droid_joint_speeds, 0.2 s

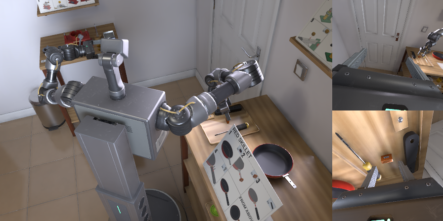R joints 104 38 -131 113 -69 -17 -136, 492 -379 927, 16 -30 -94, 87 49 0, 58. L joints 21 54 28 125 -69 11 -102, 495 349 1241, 67 -72 -15, -74 -66 -11, 110. Torso joints 791. Base. Camera -673 -568 2162, 63 31 -71, 37 -92 -7

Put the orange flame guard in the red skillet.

[-0.10, 0.03, 0.12, -0.05, -0.09, -0.04, -0.02, 0.47, -0.05, -0.03, 0.03, -0.01, 0.00, 0.01, -0.05, 0.00, 0.014, 0.000, 0.000, 0.00]
